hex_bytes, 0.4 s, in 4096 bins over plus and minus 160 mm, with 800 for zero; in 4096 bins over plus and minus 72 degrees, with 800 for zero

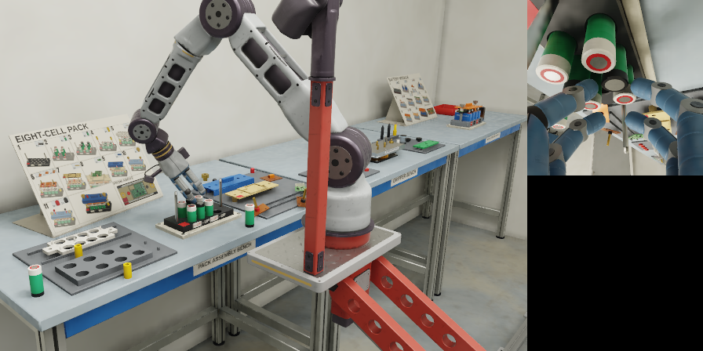R -195 483 1418, 48 84 26, -47 0 88, 30, tips 19 -23 146, 18 23 147, -18 18 145, -18 -18 145. Base. Camera 1430, 0 29 96, 100 -1 0

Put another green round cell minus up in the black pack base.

5FE74D6D78789136FCC3C8008008008008008008008118028007EE801800800800
